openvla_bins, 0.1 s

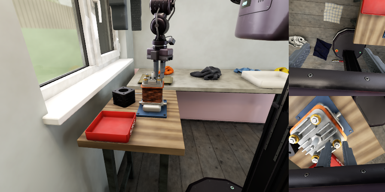R 70 -98 692, 3 92 40, 76 25 -61, 22. L -25 -129 261, 2 92 40, 14 -40 91, 110. Base. Camera 383, -2 -92 -40

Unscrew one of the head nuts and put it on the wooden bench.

128 129 129 128 128 128 51 128 128 128 128 128 128 255 128 128 128
